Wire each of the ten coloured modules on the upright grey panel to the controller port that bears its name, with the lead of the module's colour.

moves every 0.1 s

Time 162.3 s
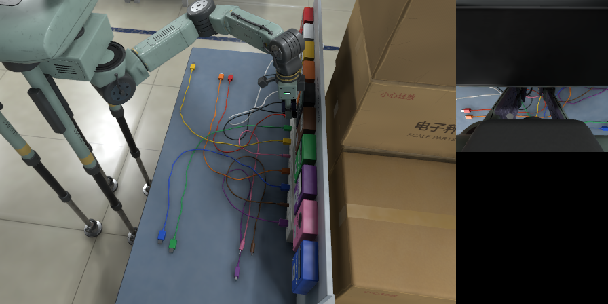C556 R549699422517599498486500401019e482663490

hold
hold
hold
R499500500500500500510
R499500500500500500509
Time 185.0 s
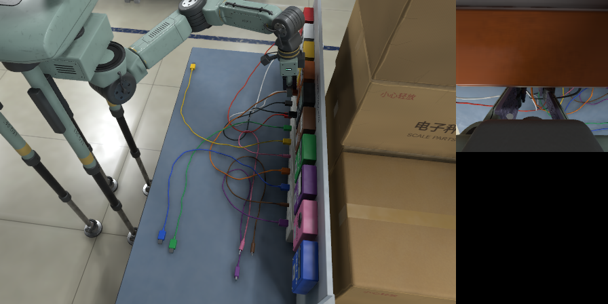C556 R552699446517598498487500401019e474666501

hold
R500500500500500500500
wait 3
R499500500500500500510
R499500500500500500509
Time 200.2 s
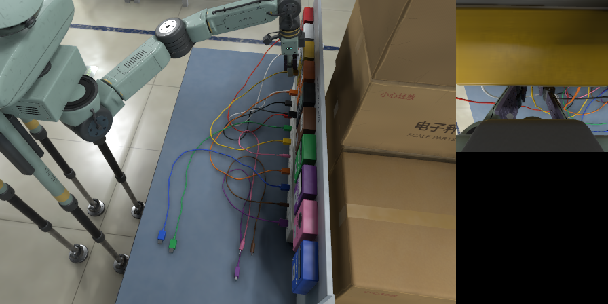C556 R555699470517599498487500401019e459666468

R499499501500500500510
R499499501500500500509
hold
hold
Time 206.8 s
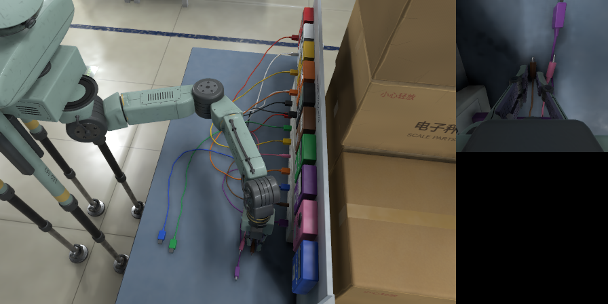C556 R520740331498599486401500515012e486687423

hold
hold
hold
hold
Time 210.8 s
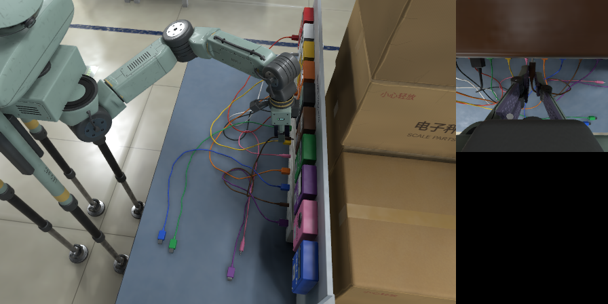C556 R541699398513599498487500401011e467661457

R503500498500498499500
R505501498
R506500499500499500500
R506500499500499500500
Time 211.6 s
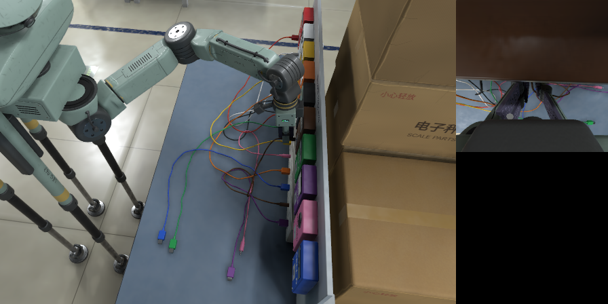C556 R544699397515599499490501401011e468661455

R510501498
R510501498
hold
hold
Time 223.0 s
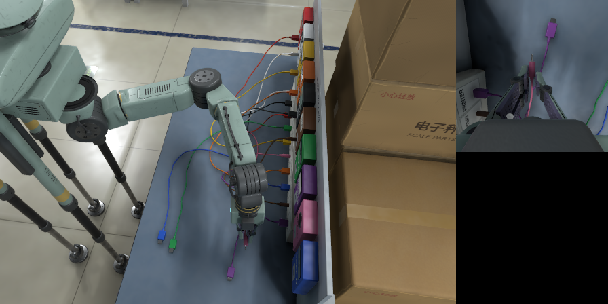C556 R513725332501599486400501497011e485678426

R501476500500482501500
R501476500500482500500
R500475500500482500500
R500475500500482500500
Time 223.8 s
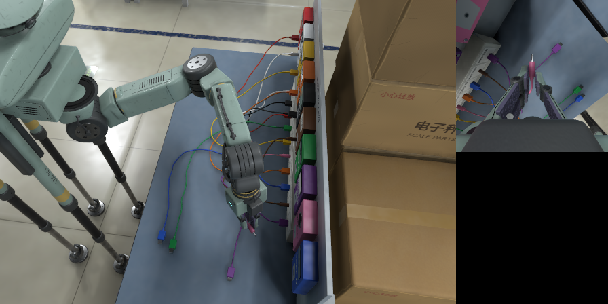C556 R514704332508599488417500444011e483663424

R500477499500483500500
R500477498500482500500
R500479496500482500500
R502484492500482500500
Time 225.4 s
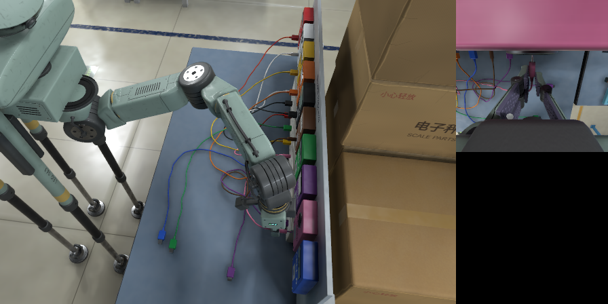C556 R530699325514599498486500401011e483657406

hold
hold
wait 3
R501501500500499500500
R502502499499497500500e499497500
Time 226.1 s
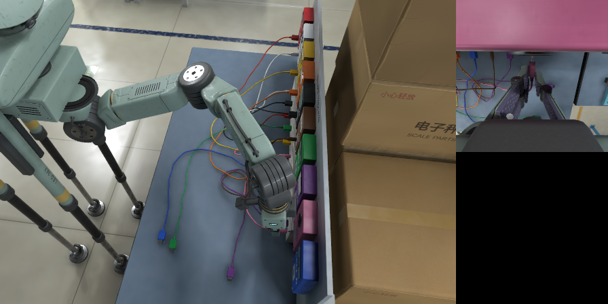C556 R531699325514599498487500401011e483657406

R504502499499497499500
R505501499500498499500
R505501499
R505500500500500499500
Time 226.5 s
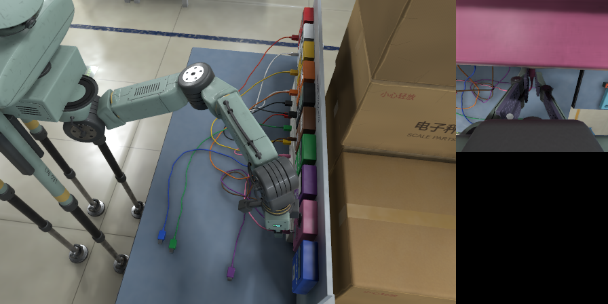C556 R533700325515599499490500400011e483656405

R506500500
R507500500500500498500
R508501500
R508500500499500498500
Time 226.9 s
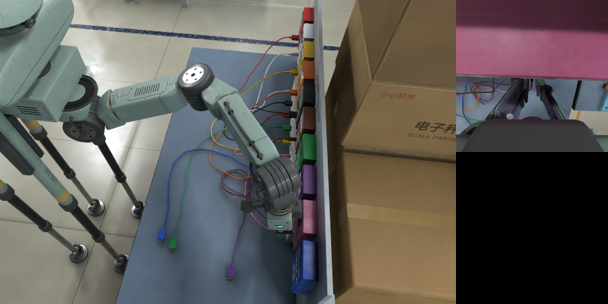C556 R534700325516599498490500401011e483657404

R509500500
R511500500
R512501500
hold
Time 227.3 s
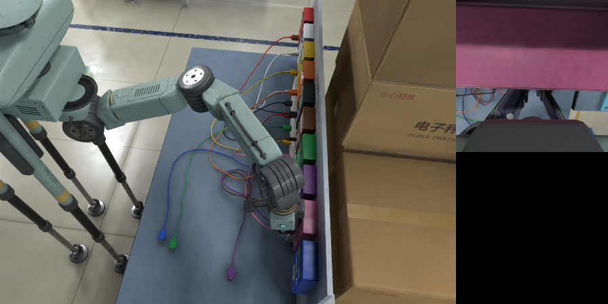C556 R535700325515599498489500401011e483657403

R508501500500499497500
hold
hold
R503500500500500500500
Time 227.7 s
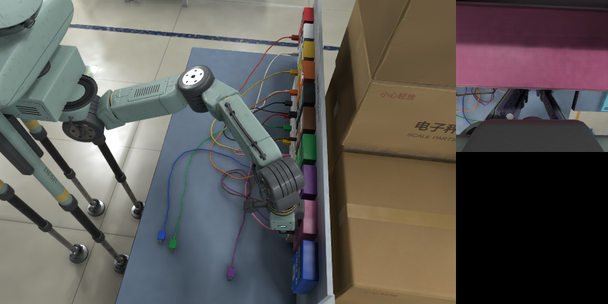C556 R535700324515599498490500401011e483657403

R499500500500500501500
R498500500500500501500
R498500500
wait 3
R500500500500500500500
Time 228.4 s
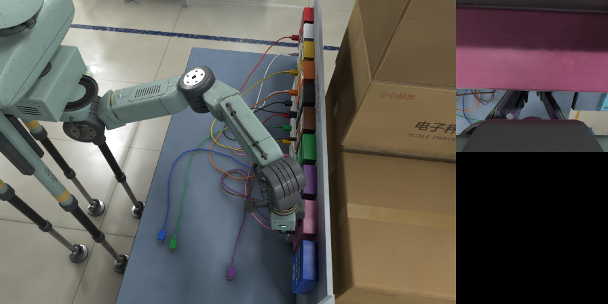C556 R535699325515599498490500401011e483657403

hold
hold
hold
R499500500500500500510
hold
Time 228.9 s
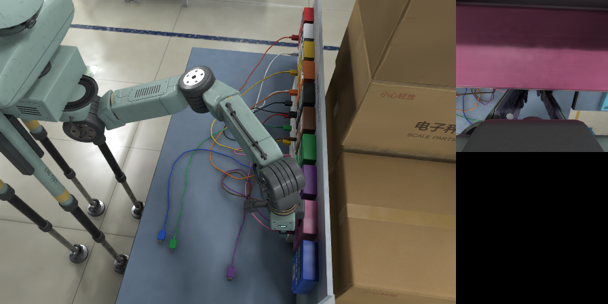C556 R535700324515599498490500401015e483657403

hold
hold
hold
hold
R492490500500501501500
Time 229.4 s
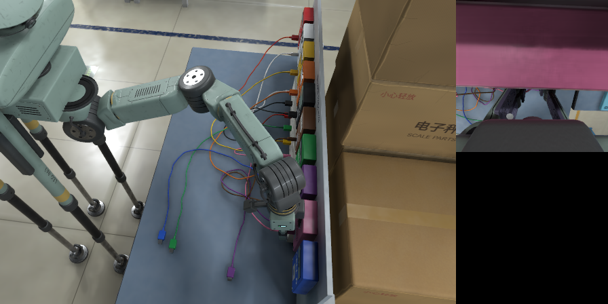C556 R535699325515599498490500401021e483657403

R484481501500503501500
R479479502500509500500
R478483502500516500500
R479489499500519500500e497494512
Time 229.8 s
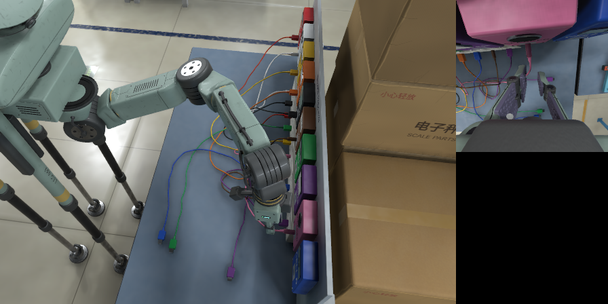C556 R527691325514599496476500403021e482654407

R477494495500519500507
R477499492500518500500
R478504489499519500500
R480507488499519500500
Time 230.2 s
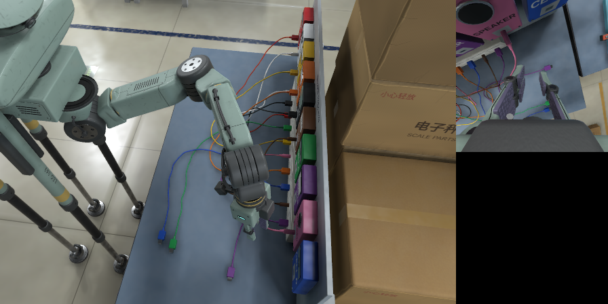C556 R516691321513599491446499416028e482654410

R481509488500518500500e502506499
R481512488500519501500e502506498
R482513488500519501500
R484515489500518500500
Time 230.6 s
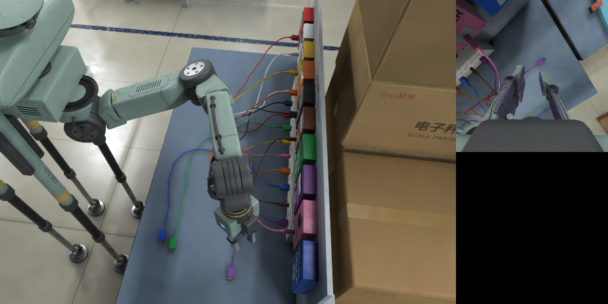C556 R508696316510599488424499434028e483657409

R486518490499518500500
R489521493499519500500
R493523495500519500500
R496525497500518500500e504515503
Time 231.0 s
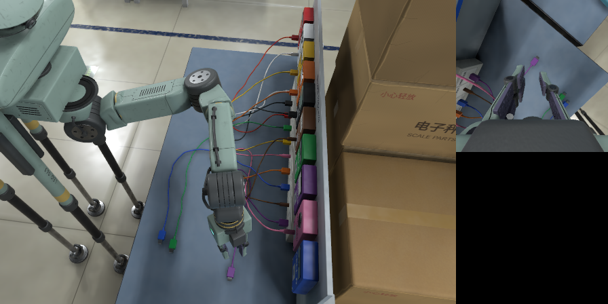C556 R503706313506599485409499459028e485665409

R498527499499519500500e504517505
R500527500499519500500e504520504
R500528500500518500500e503519503
R500528500500518499500e503519502
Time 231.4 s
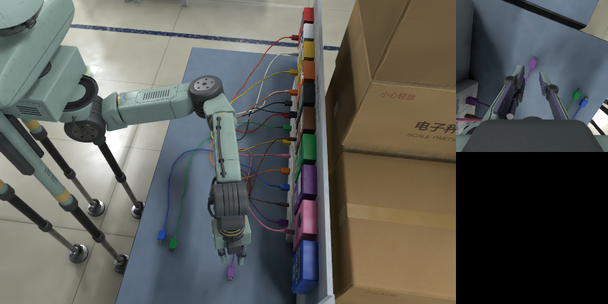C556 R503717313502599483401499483028e487672411

R500528500499518499500e502517504
R500527500499518500500
R500526500500517500500
R500524500500512500500
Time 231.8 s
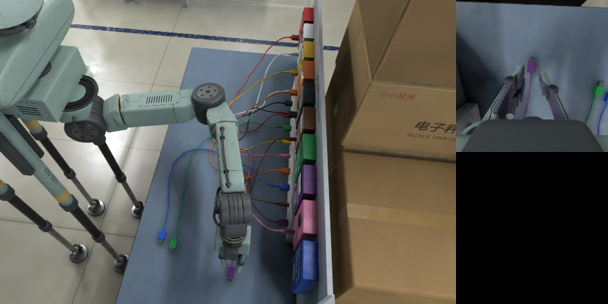C556 R503730313498598483401500513028e488680412

R500519500500507500500
R500511501
hold
hold
hold
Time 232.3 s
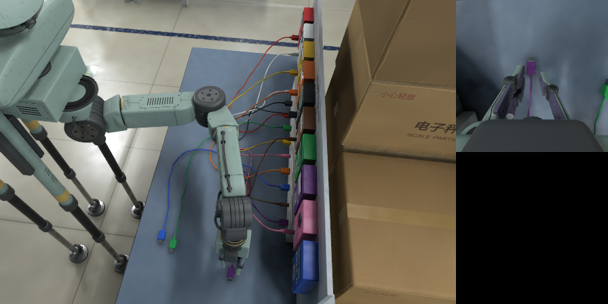C556 R503734313497598483401500517028e488684412

hold
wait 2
R501507500500501500500
R502514501500502500500
R501515501
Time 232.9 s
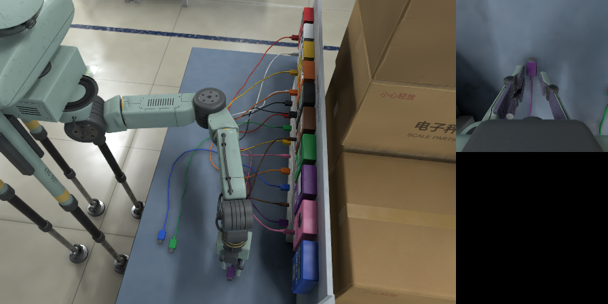C556 R504738313496598483402500518028e488686412

R501511500
R500507500e500501501
Re500499501
hold
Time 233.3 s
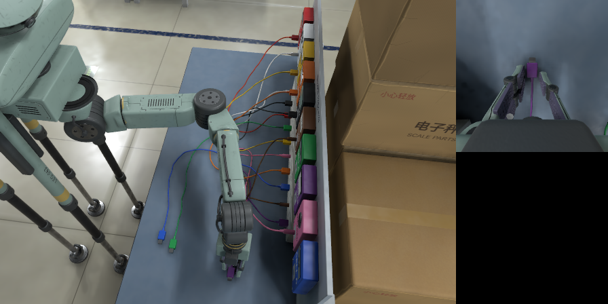C556 R504740313497598483402500518028e488687412

hold
R500501500500500500472
hold
hold
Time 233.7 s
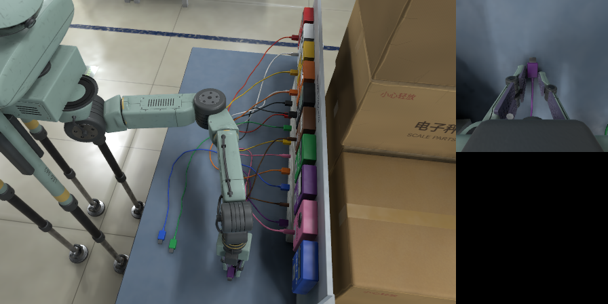C556 R504740313497598483402501518021e488687412

hold
hold
hold
hold
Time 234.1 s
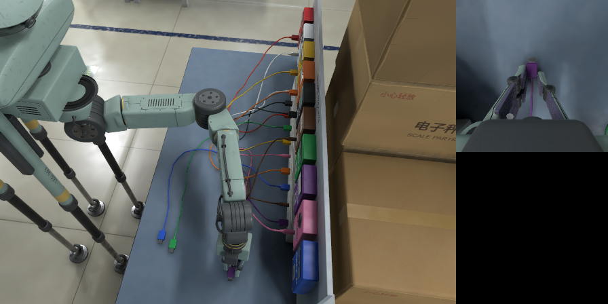C556 R504740313497598483402500518019e488687412

hold
R499489500
R499477500500497500500
R500467500500491500500e499480501
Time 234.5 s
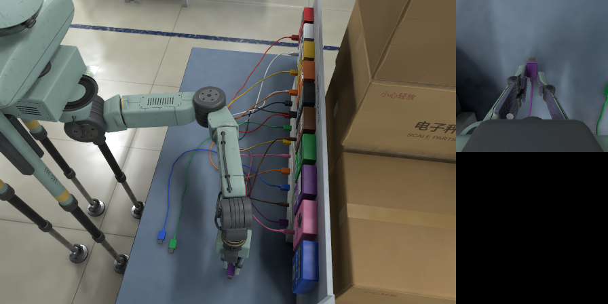C556 R503734313498598483401500515019e488685412

R501463500500485500500e498476501
R501460500500481500500e498476499
R500461500500481501500e498478496
R500461500500482500500e497476496
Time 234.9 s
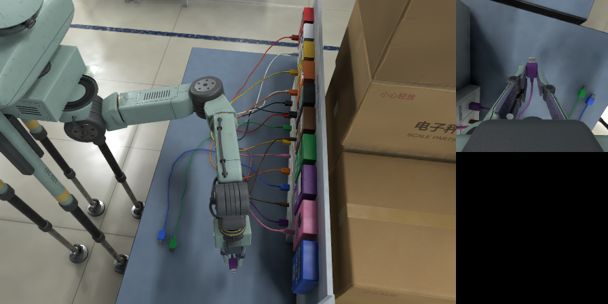C556 R504716313502598482401500487019e487674412

R501461501500481500500e496476497
R502463504500481500500e495476499
R502468508500481500500e494477503
R505474516500481500500
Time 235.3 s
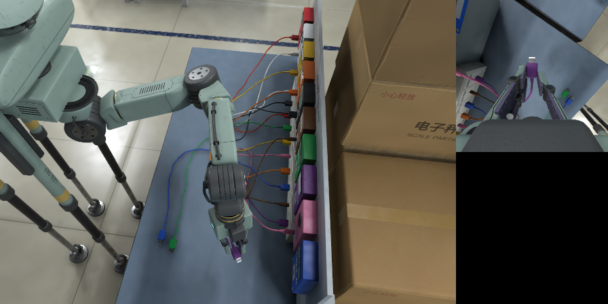C556 R504702315507598484407500463019e485664412

R507478524500481500500
R508485528500482501500
R508489531500481500500
R509492534501481500500e491490526
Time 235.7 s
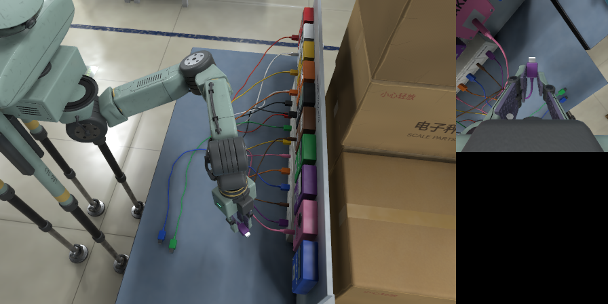C556 R508695327511598486422500437019e482659421

R509493536501481500500e490490526
R510494535500481501500e490493526
R511496532500481501500e491495522
R513498530500481500500e492495518
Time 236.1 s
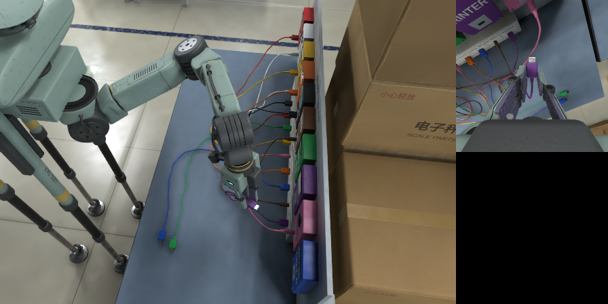C556 R513692344515598490447499415019e478656432

R517500528501481500500e493496514
R524505518501482500500e498498503
R529510509500481500500e503501494
R531513502500482500500e506503488
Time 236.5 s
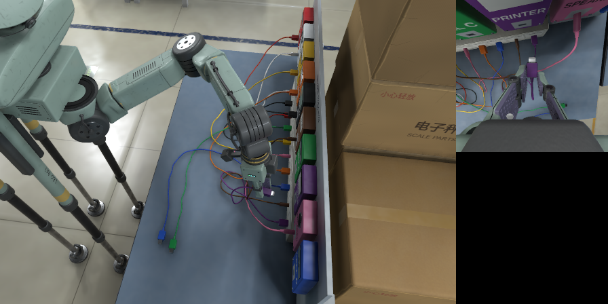C556 R522694351516599495470500405019e477655434

R531514498500484499500e507504485
R527511496500489499500e506504486
R520507497500495499500
R510503499
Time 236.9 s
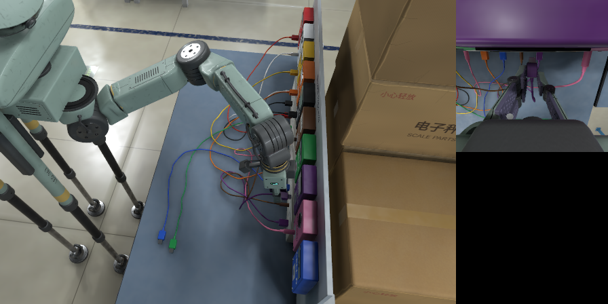C556 R534699350517599498487500401019e480657428

hold
hold
hold
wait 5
R502500499500499500500
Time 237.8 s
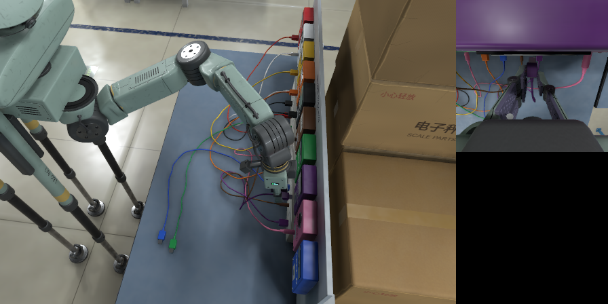C556 R535699350517598497487500401019e480657428

R504500498
R505500498500499501500
R505500499500499500500
R505501500
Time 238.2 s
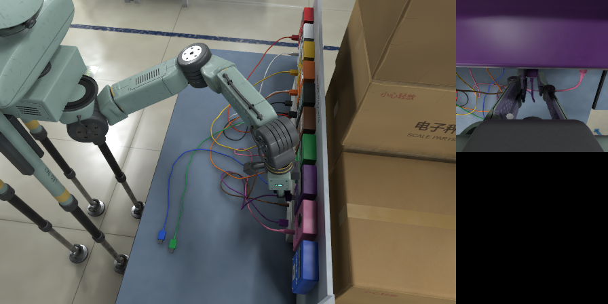C556 R536699349517599498488500401019e480657426

R506500500
R507500500500500498500
R507501500
R508501499500500497500
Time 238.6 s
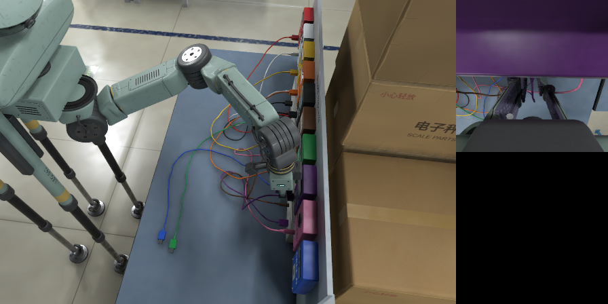C556 R538699349518598498488500401019e481658425

R510501499
R511501499499499497500
hold
R508501500
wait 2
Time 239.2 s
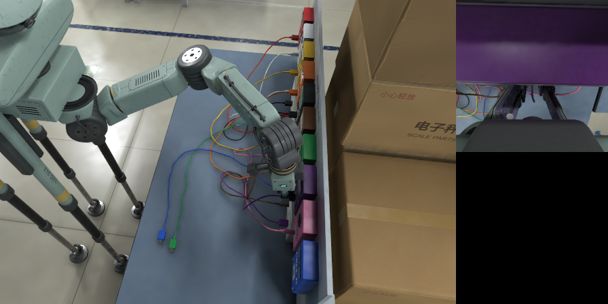C556 R539699349518598498488500401019e481658424

R503500500499500500500
R499500499500500501500
R498500499500500501500
hold
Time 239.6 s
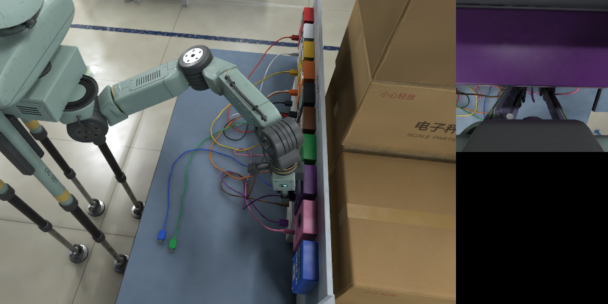C556 R539699349517599498489500401019e481658424

R499500500
hold
R499500500500500501510
R499500500500500501509
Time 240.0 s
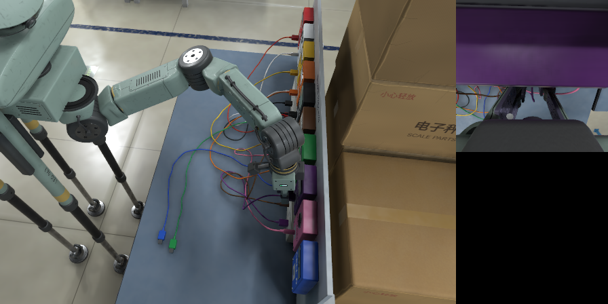C556 R539699349516599498489500401021e481658424

R499500499500500500500
hold
R500500500
hold
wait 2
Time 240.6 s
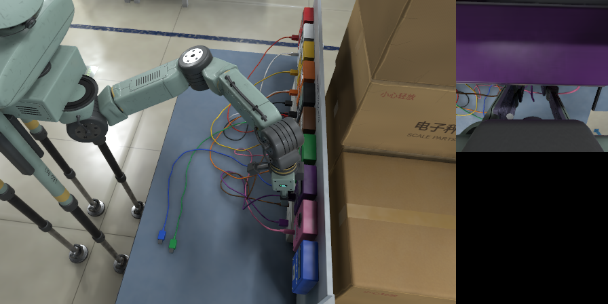C556 R539699349516599498489500401028e481658424

R492490501500501500500e496492504
R484480502500503500500e493487507
R477477502500509500500e492488511
R471482501500516500500
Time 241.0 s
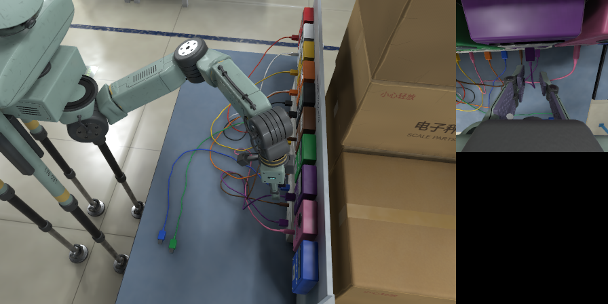C556 R532692349517599497482500402028e479654427

R469492499500518500500
R467501497500519501500
R468509494500519501500e498506513
R470514492500518501500
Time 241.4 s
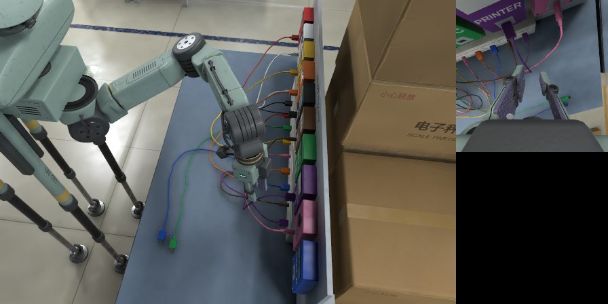C556 R516693348515599492452500412028e477655434

R468517492500518501500
R468518492500518500500
R468518491500519500500e501511506
R467518491500519501500e501510505
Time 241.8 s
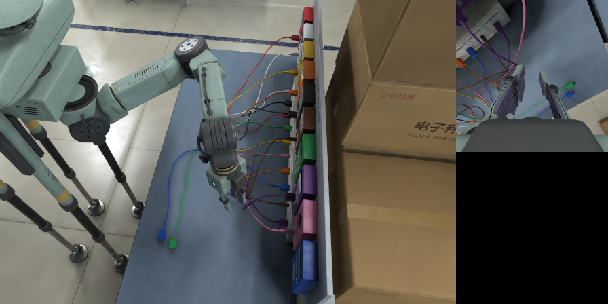C556 R502701344512599488429500430028e477660437

R467518492500518501500
R468518492500518500500
R468518491500518500500
R466519490500519501500
